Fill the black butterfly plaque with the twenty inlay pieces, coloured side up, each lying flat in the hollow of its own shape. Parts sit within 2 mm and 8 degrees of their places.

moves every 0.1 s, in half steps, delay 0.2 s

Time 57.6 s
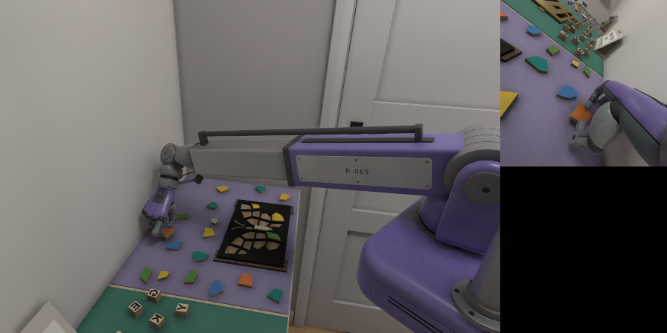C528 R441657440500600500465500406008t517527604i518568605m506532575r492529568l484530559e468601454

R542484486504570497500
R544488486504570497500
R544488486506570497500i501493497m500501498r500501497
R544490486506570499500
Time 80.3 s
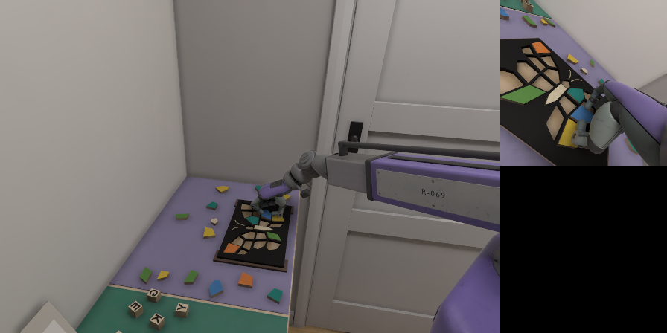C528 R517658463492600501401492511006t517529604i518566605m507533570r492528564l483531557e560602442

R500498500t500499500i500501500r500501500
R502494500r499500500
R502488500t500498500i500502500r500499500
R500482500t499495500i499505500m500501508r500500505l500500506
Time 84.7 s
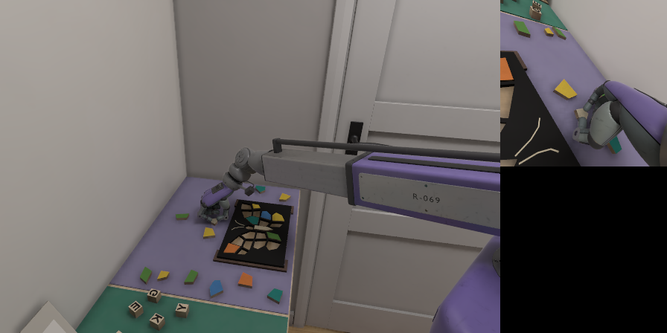C528 R475661458500600500402500478000t517534605i518562605m506537586r491531578l482533570e518604450

Rt501500497i501496498m500498496r500499496l502499496
Rt501504498i501494497m500498496r500499496
R502496500t500505499m500498496r500499496l502499496
R502492500m500498496r500499496l501499496
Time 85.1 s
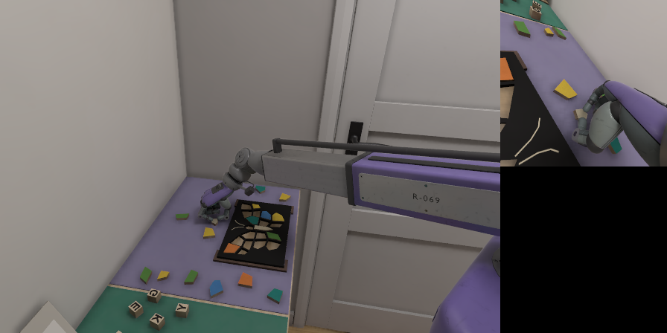C528 R475661458500600500402500478000t518532603i519559603m506535583r492530576l482532567e518604450

R502486500t500504498m500499496r500499496l501499496
R506480497500504500500m500499496r500499496l501499496
R509476496500512500500m500499496r500499496l501500496
R517474495500528498500m500499496r500499496
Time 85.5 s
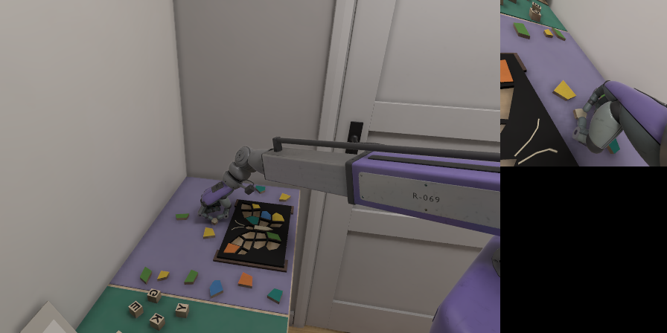C528 R475659458500600500402500478000t518534605i519560604m506533579r492529572l483531562e518603450

R525474491499548496500m500499496r500499496l500500498
R532476488499562496500m500499496r500500496l500500498
R536480487501568494500
R536484487503568493500m500500497r500500497l500501499
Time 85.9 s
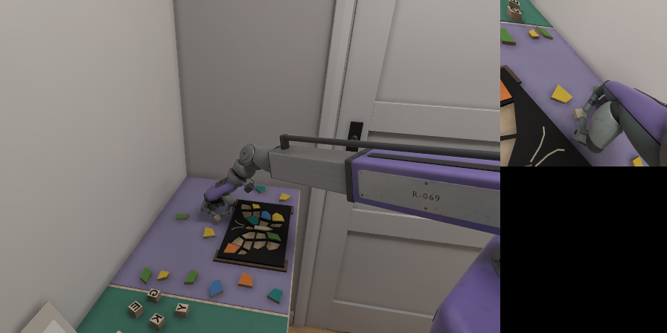C528 R478655457502600499400502502000t518534605i519560604m507532574r492528568l483530558e521598444

R534486488503568493500
R536488487503568493500
R536490487505568493500t499504496m500501499r500501498
R536490487507568493500
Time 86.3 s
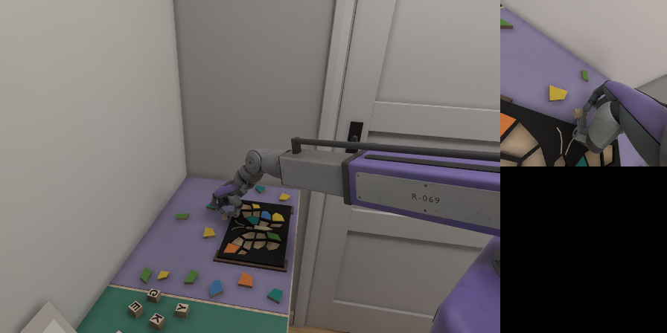C528 R486652454506600498413506548000t518534605i519560604m507532571r492528565l483531557e526594430

R534492488506568491500
R535494490506568491500
R537496489506570491500
R537498489506570491500
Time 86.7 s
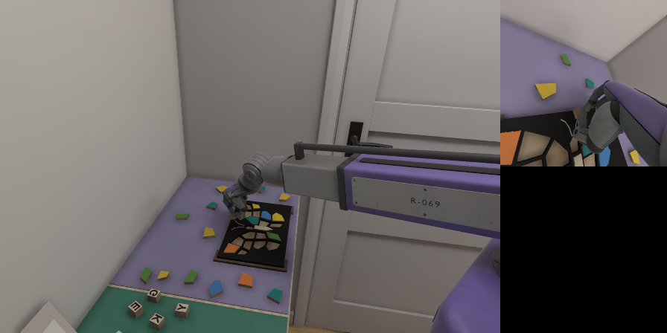C528 R493650452510600498444507583000t518534604i519561604m507532570r492529564l483531556e526592418

R537502489508568490500
R534506488508564490500
R531508490508558490500
R525512491506546491500
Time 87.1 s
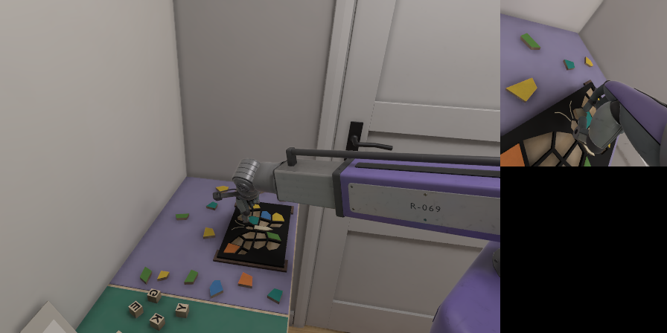C528 R500650450513599497489504599000t518534604i518561604m507532570r492529564l483531556e521592411

R517514495503530493500
R510512498501514496500
R504508499
hold
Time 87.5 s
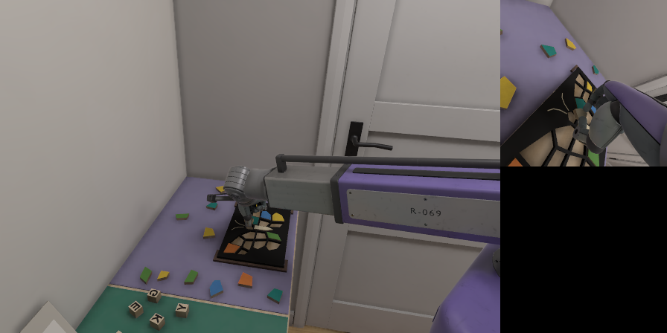C528 R504653448516599497517501599000t518534604i518561604m507532570r492529564l483531556e515596408

hold
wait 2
R502500500
hold
hold
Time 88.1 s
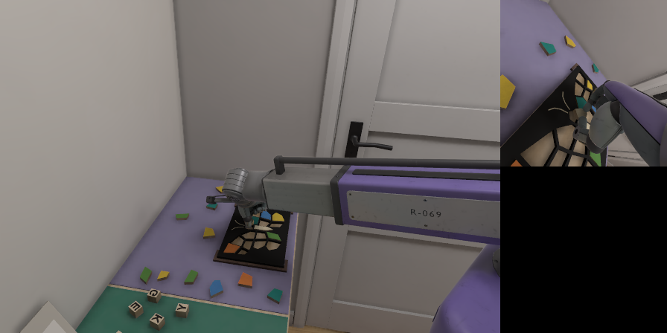C528 R504654448517598497518500598000t518534604i518561604m507532570r492529564l483531556e515597408

Rt499502497
hold
hold
R502504500500500498500
